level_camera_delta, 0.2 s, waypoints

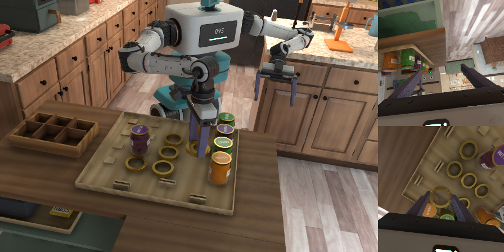R 71 606 824, 0 100 1, -30 0 96, 71. L 382 587 1136, -17 47 -87, 98 0 -19, 128. Base. Camera 1636, 4 54 84, 100 -8 0

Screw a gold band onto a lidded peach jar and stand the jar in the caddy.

R517498497500459500492 L500500500 B500500500
